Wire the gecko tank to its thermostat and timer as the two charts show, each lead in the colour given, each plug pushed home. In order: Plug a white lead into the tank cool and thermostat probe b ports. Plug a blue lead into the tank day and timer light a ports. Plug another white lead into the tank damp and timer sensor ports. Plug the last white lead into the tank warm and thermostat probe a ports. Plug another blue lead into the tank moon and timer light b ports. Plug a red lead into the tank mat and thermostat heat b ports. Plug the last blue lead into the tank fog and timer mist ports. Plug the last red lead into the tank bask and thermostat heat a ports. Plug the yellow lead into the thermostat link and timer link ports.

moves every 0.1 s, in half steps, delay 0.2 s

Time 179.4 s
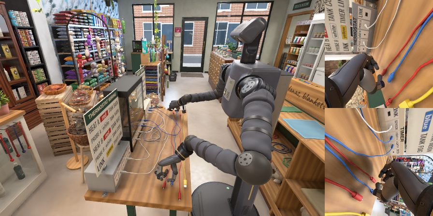C524 R525654576507578562401500512007t518531606i518563608m506544574r490540566l479539560e619614577 L502654385485579440597500477008t518469607i518437608m507456574r490460566l479461560e565587339

L496514486498504500500
L499518490
L500520498
L500518502
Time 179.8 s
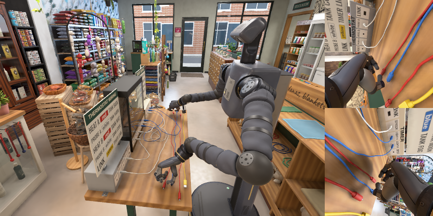C524 R525654576507578562401500512007t518531606i518563608m506544574r490540566l479539560e619614577 L501657383484578439597500475008t518469607i518437608m507456574r490460566l479461560e566587339

L500512500
L492506501
L486502502
L478500502
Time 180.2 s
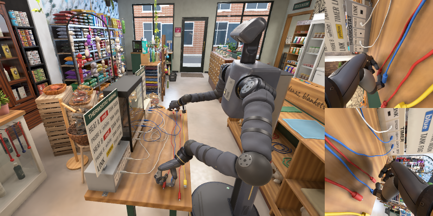C524 R525654576507578562401500512007t518531606i518563608m506544574r490540566l479539560e619614577 L501659383484578439597500475008t517469607i518437608m507456574r490460566l479461560e566588339

L472500503
L472500503
L480498502
L492490501
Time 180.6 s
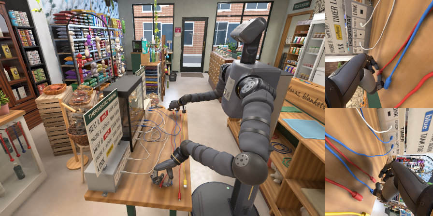C524 R525654576507578562401500512007t518531606i518563608m506544574r490540566l479539560e619614577 L496660383484578440597500475008t517469607i518437608m507456574r490460566l479461560e564590341

L502480502
L507472507
L506470513
L503482510
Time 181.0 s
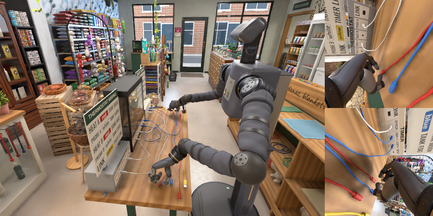C524 R525654576507578562401500512007t518531606i518563608m506544574r490540566l479539560e619614577 L495656384484578440597500475008t517469607i518437608m507456574r490460566l479461560e563589341

hold
L500500500
hold
hold
Le508510501
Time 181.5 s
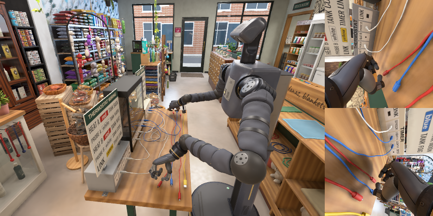C524 R525654576507578562401500512007t518531606i518563608m506544574r490540566l479539560e619614577 L495653386484578440597500475008t517469607i518437608m507456574r490460566l479461560e563589341

Le523526504
Le531538507
Le535542508
L500500500e536544512
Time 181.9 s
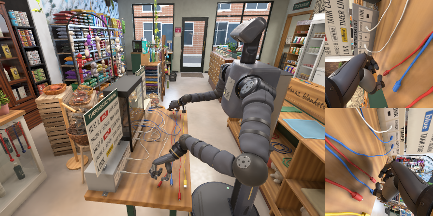C524 R525654576507578562401500512007t518531606i518563608m506544574r490540566l479539560e619614577 L495653386484578440597500475008t517469607i518437608m507456574r490460566l479461560e565591341

Le538546516
Le538548520
Le541550524
Le544554529
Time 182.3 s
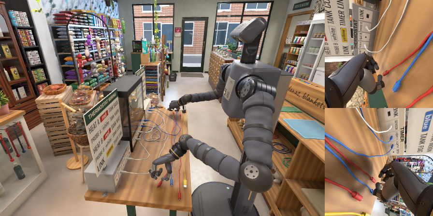C524 R525654576507578562401500512007t518531606i518563608m506544574r490540566l479539560e619614577 L495653386484578440597500475008t517469607i518437608m507456574r490460566l479461560e573601344

Le544554537
Le545554543
Le544556551
Le543556560
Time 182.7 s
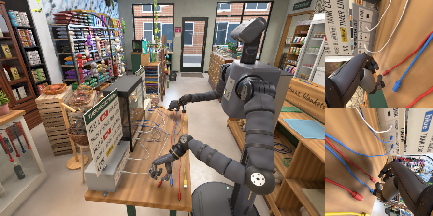C524 R525654576507578562401500512007t518531606i518563608m506544574r490540566l479539560e619614577 L495653386484578440597500475008t517469607i518437608m507456574r490460566l479461560e585615353

Le542552566
Le538548572
Le535546579
Le532542585
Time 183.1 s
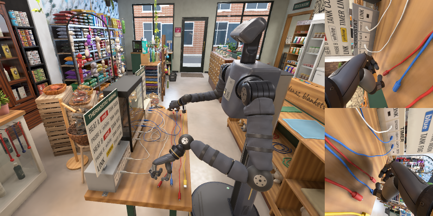C524 R525654576507578562401500512007t518531606i518563608m506544574r490540566l479539560e619614577 L495653386484578440597500475008t517469607i518437608m507456574r490460566l479461560e591624363

Le528536589
Le523530594
Le516522589
Le508512553
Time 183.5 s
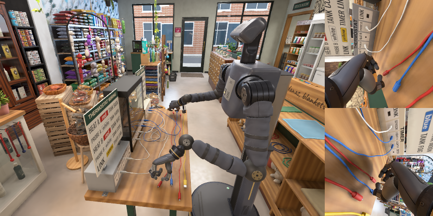C524 R525654576507578562401500512007t518531606i518563608m506544574r490540566l479539560e619614577 L495653386484578440597500475008t517469607i518437608m507456574r490460566l479461560e598633382

hold
L500500498
hold
hold
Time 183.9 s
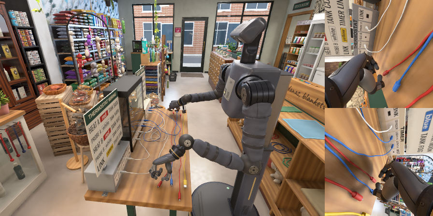C524 R525654576507578562401500512007t518531606i518563608m506544574r490540566l479539560e619615577 L495653386484578439597500475008t517469607i518437608m507456574r490460566l479461560e600637394

R500500500500496500500 L502500502500506500500
R500500498500492500500 L504502502500510500500e509492469
R500502498500488500500 L504502502500514500500e510490461
R502504498500486500500 L506504499500518500500
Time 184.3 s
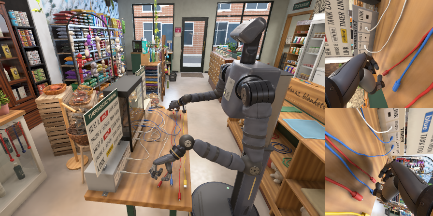C524 R525654576506578562401500510007t518531606i518563608m506544574r490540566l479539560e619614577 L495654386482578440596500472008t517469607i518437608m507456574r490460566l479461560e601636393

R502508498500484500500 L508508501502522500500
R500514498500484500500 L508510501502522500500
R500518498500490500500 L504514502500516500500
R500518498 L500518500
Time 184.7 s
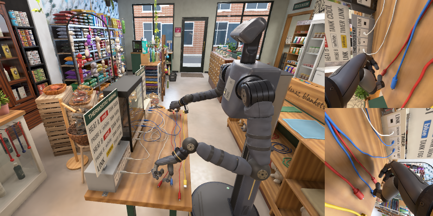C524 R525655576499578562400500499007t518531606i518563608m506544574r490540566l479539560e622611580 L496655386474578443591500459008t517469607i518437608m507456574r490460566l479461560e604634384

R500516500 L500520500
R500514500 L500518500
R500512500 L502514500
R500508500 L500508500
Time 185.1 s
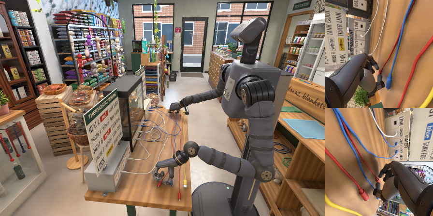C524 R525659575498578562400500496007t518531606i518563608m506544574r490540566l479539560e623611580 L496659386471578445589500454008t517469607i518437608m507456574r490460566l479461560e607633381

Ri499500500 L500506500
hold
hold
Rt500505500i500496500 Lt500495500i500505500
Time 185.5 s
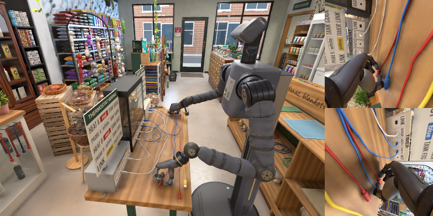C524 R525660575497578562400500496007t517531606i518563607m506544574r490540566l479539560e623611579 L497660386471578445589501454008t517469606i518437608m507456574r490460566l479461560e607633381

hold
Ri501495500 L500506500500500498500
Ri501495500 Li501505500
Rt501497500 Lt501502500
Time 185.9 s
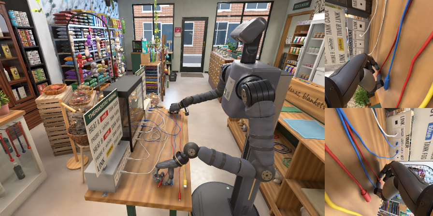C524 R524660575497578562400500496002t517535606i518561607m506544574r490540566l479539560e623611579 L496660386471578445589501454002t517465606i518440608m507456574r490460566l479461560e607633381

Rt501501498i501497498 Lt501500499i501503499
Rt502510494i502489494m500500498r500500498l500500498 Lt502492495i502509495m500500498r500499498l500499498
Rt502519490i503484490m500500497r500500497l501500497 Lt502484490i503514490m500500497r500500497l501500497
Rt502519489i503483489m500500497 Lt502482489i503516490m500500497
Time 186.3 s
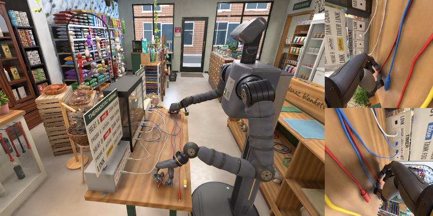C524 R524660576497578562400500496001t518535605i519558607m506544574r490540565l479539559e623611579 L496660386471578445589500454001t518465606i519442607m507456574r490460565l479461559e607633381

Rt503520489i504482489m500500497r500500497l501501497 Lt502481488i503518489m500500497r500500497l501499497
R502498500t503520488m500500497r500500497 L502502500t503481489m500500497r500500497l501500498
R500490498m500500497l500500498 L502494500m500500497l500500498
R495476492t503519488i504482489m500500497r500500497l500500498 L502484504m500500497r500500497l500500498
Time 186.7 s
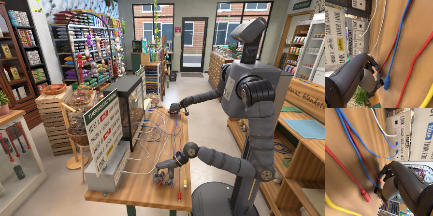C524 R525660575497578562400500496001t517535606i518558607m506544570r490540562l479540556e623611579 L496660386471578445589500454001t517465606i519442607m507456570r490460562l479460556e607633381

R488462485t502515492i503486492m500500497l500500498 L501470510t502482489i503516489m500500497l500500498
R481456470500496500500t501510495i502490495m500500497r500501497l500501498 L496462519500502500500t502487492i502512492m500500497r500499497l500499498
R470460447500490500500m500500497l500501498 L491460529500508500500t501491495i501508495m500500497r500499497l500499498
R464468428500482500500m500500497l500501498 L487464530500516500500m500500497l500499498
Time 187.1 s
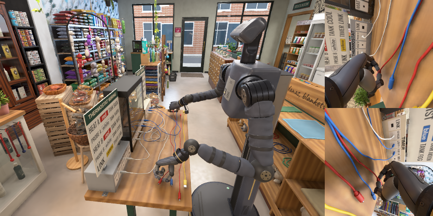C524 R523654573497578562400500496000t517535607i518557608m506544566r490540559l479540553e621611580 L497655388471578445589500454001t517465606i519442608m507456566r490460559l479460553e606633381

R460476414500476500500m500501498r499501499e452520481 L482474522500522500500m500499498r499499498
R461482406502470500500 L479484514500526500500l500499499
R463486404502468500500 L481488510500528500500
R465488405500468500500r500501499l500501499 L483490508500528500500r500498500
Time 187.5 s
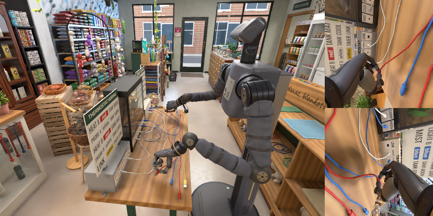C524 R514647556488578561402500481001t517535607i519557608m506544563r490541557l478541551e612615576 L493648394464578449582500443001t518465606i518442608m507456563r490459556l479459551e601632378

R465490405498468500500t502511494i502490494 L481490506500528500500
R463490406498468500500t502510495i502491495r500502499 L481492506500528500500
R463490406500466500500 L481492506500528502500i502509495
R465492403500466502500 L479492506500528502500t501488493i502511493
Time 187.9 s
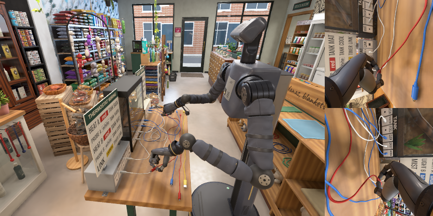C524 R506645535473578557410500457001t517535607i519557608m506545563r490542556l478542551e601620570 L489646396454578457568499426001t518465606i518442608m507455563r490457556l478458551e596627368

R467492403500468502500t501512493i501489493 L479494506500528500500t502486492i503513492
R465492405500468500500t502514492i502487492 L481494506502528500500t501488493i502511493
R463492406498466500500t502516490i502485490 L479492506502528500500t501489494i502510494r500500499
R463492406498466500500t503518489i504483489 L476492505500528502500i502511493e471472471
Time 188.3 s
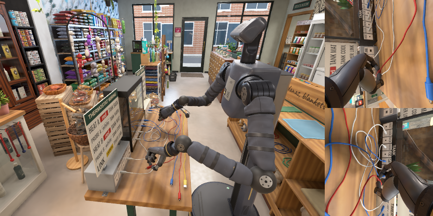C524 R496643510458577548425501434001t517535607i518557608m506545563r490543556l478542550e587624559 L483644398445577469548499412001t518465606i518442608m507455563r490457556l478458551e589619356

R463492406500466502500t503520487i504482487 L476494505500528502500t502486492i503513492
R461494406500466502500t503521486i504481486 L475494507500528500500t501484491i503515491
R461494406498468500500 L473492507500528500500t501486492i503513492
R459494408498468500500 L472492505502528500500t501488493i502511493
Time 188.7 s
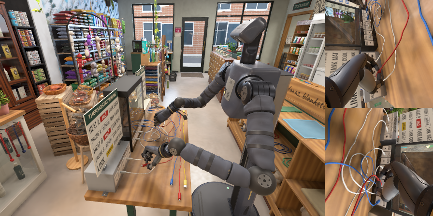C524 R487641488447577536445501417001t518535607i519557608m506545563r490543556l478542550e574623551 L477643400439577481528499404001t518465606i518442608m507455563r490457555l478458551e582612350

R459494408498466500500 L471494507502528500500t502486492i503513492
R459496408498466500500 L469492508500528500500t502484491i503515491
R457496408498468500500 L467492508500528500500t502486492i503513492
R458496416498470500500 L469494508500526500500t502487492i503512492
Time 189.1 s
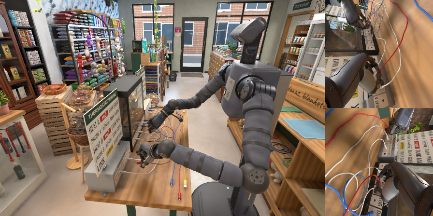C524 R478640467440577521467500406001t518535607i518557608m506545563r490543556l478542550e561618541 L471641402436577495507500400001t517465606i518442608m507455563r490457555l478458551e573608349

R464498430498474500500 L471494507500522500500t501492495i502508495m500499499
R474500449498482500500 L479494506502516500500
R484498470500488500500 L487496506502510500500
R492498485500492500500t502519488i504483488 L494498503
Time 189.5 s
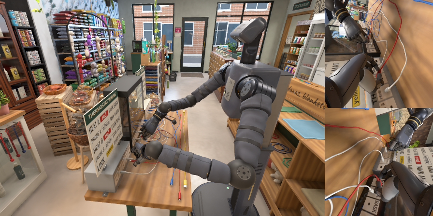C524 R470640452437577510484500401001t518535607i518557608m506545563r490543556l478542550e552613533 L465640404436577505492500400001t518465606i519443608m507455562r490457555l478458551e566607352

R497500494t502515491i503486491m500501499r500500499 L498498500
R500500498t501510494i502490494
L500500500
L500500500500502500500
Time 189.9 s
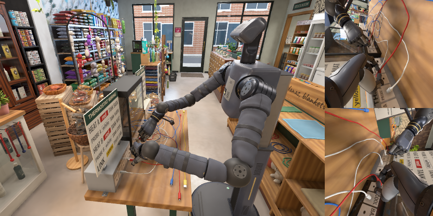C524 R469640448437577507489500401001t518535607i518557608m506545562r490543555l478542550e549610530 L463640404437577508489500401001t518465606i519443608m507454562r490457555l478458551e563607354

hold
hold
R498508500504500498500 L498506502498500500500
R494516501509498495500 L494514503496500498500
R490522501513496492500 L490522501493500495500
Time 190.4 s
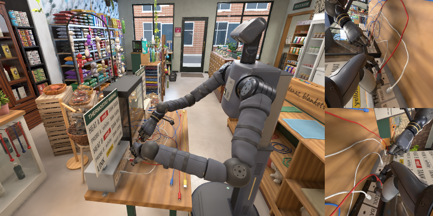C524 R469640448437577507489500401001t518535607i518557608m506546562r490543555l478542550e549610530 L463640404437577508488500401001t518465606i519443608m507454562r490457555l478458551e563607354

R486528502515498490500 L486526500493500495500
R484528500513498492500 L486526502494500497500
R484524502509498495500 L486522502496500496500
R486516502506498497500 L486516502
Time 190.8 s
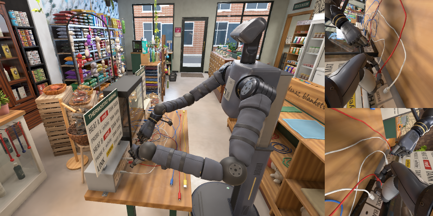C524 R467645449441579513491510401001t518535607i518557608m506546562r490543555l478542550e546607526 L461644404439579505488497401001t518465606i519443608m507454562r490457555l478458551e560608356

R488510503504500498500 L488508501498500500500
L494502503
R498500500
L500500500
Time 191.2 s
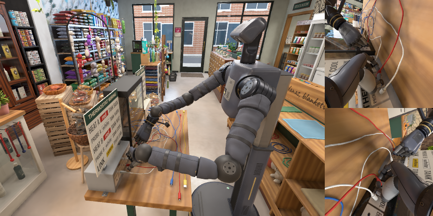C524 R464649449443580517492515402001t518535607i518557608m506546562r490543555l478542550e544605522 L458648404440580503487494401001t518465606i519443608m507454562r490457555l478458551e557608359

hold
hold
R498500500 L498498500500498500500
R496500500 L496498500500496500500
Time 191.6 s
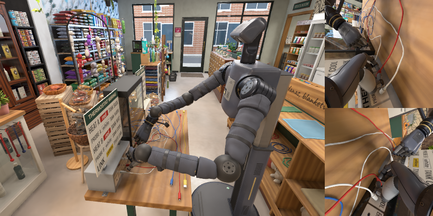C524 R463649449443580517492516402001t518535607i518557608m506546562r490543555l478542550e544605522 L458648405440580503488494401001t518465606i519443608m507454562r490457555l478458551e556608360

R494498501 L494500501
R492498501 L494500501
R494500501500500498500 L496500500
Rt500511494m500499501r500500501
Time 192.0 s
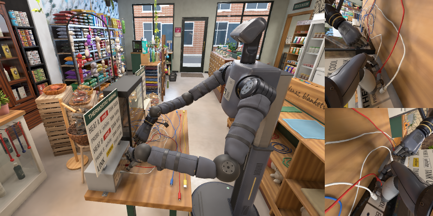C524 R462649449443580517492516402001t518535607i518557608m506546562r490543555l478542550e544604522 L457648405440580502489494401001t518465606i519443608m507454562r490457555l478458551e556608360

Rt500513492i502488493
Rt501515491i503486492
Rt501517489i503485490
Rt501519488i504483489
Rt501521486i504481487 L496500500
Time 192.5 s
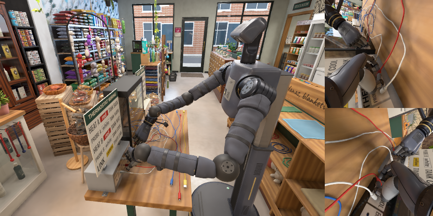C524 R462649449444581517492516402001t518535607i518557608m506545563r490543556l478542550e543604521 L457648405440580502489494401001t518465606i519443608m507454562r490457555l478458551e556608360

hold
Lt501491496i501509494m500501501
Lt501489495i501511493
Lt502487494i502513492
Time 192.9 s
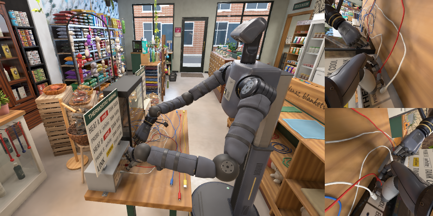C524 R462649449444581517492516402001t518535607i519557608m506545563r490543556l478542550e543604521 L456648405440580502489494401001t518465606i520443607m507454562r490457555l478458551e555608361

Lt502484492i503514491
Lt502481489i504517488
R494500501500500504500t502522486i504480486 L494502499500500502500t502479487i504519487
R492502503501498508500t502522485 L490502499500500504500t502478486
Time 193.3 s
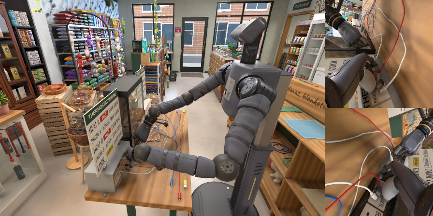C524 R462649449444581517492516402001t518535607i519557608m506545563r490543556l478542550e543604521 L456648405440580502489494401001t518465606i518443607m507455563r490457555l478458551e555608361

R488502503501498510500 L486502500501500508500i504520486
R483504506501498510500 L482502500501500508500i504520486
R483504506501500508500 L484502500501500506500
R487504506500500504500
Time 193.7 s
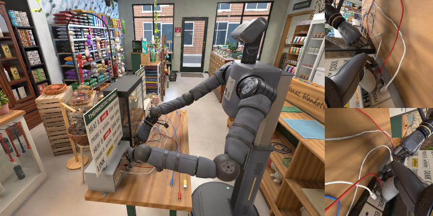C524 R461648449439577517492516402001t519535607i519557608m506545563r490543556l478542550e544605522 L456648405437577502489494401001t519465606i519443607m507455563r490457555l478458551e556609361

hold
hold
R492502503t500513493i502488493 L492500499t501487493i502512493
R498500500t500501499i500498499 L498500500t500499500i500502500
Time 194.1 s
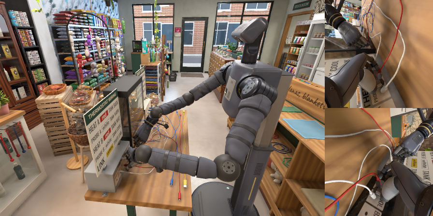C524 R461649449437576517493516401001t519535607i519557608m506545563r490543556l478542550e544605522 L455648405435576503489494401001t519465606i519443607m507455563r490457555l478458551e556609361

R500500500t500499500i500501500 Lt500501500i500499500
Rt500497500i500503500 L498502500t500503500i500497500
R502504502500502502500t500496500i500504500 L502502500500500502500t500503500i500497500
R504506502500504504500 L504504500500500504500
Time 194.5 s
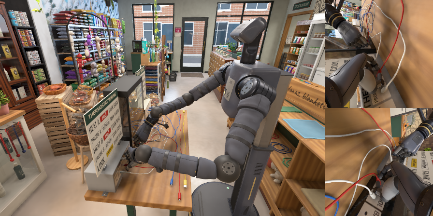C524 R461648449437576517492516402002t519534607i519558608m506545563r490543556l478542550e545606523 L455648405435576503489494401002t519466607i519442607m507455563r490457555l478458551e557609361

R504506500500504504500t500499500i500503500m500500502r500499501l500499501 L504504500i499498500m500501503r500502502l500501502
R502502500500504502500t499500500m500499505r500500503 L504504500500502502500t499500500m500501506r500501503l500501503
Rl500499501 Lt499500500r500501503
Ri499500500m500499505r500500503l500500501 Lm500500506l501502503
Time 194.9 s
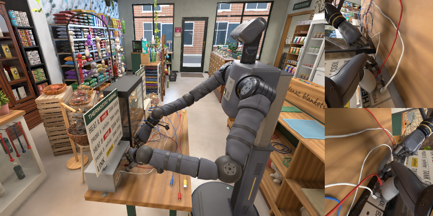C524 R461649450436574519489516402007t519531607i519562608m506545564r490542557l478542551e546607523 L456649405434575503489494401006t519468607i518439607m507456564r490458556l478459552e558610360

Rt499500500m500500505r500500503l501498505 Lr500500502l501502503
Rm500500505r500497504l501499504
Rm500500502r500498504l501497504 Lt499501500r500500502
Rm500500502r500498503l501499504 Lr500500502l500499501
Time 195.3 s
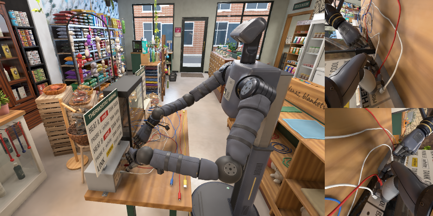C524 R461649450436574519489516402006t518531607i518563608m506543570r490543560l478540554e546607522 L456649405433574503488494401005t518468607i518438607m507456571r490458560l479461555e558610360

Rm500500502r500500502 L500500502
Rr500500502 L502500502r500501502
Rr500500502 Lt500501500
L500500500
Rl500500501 Lt501500500
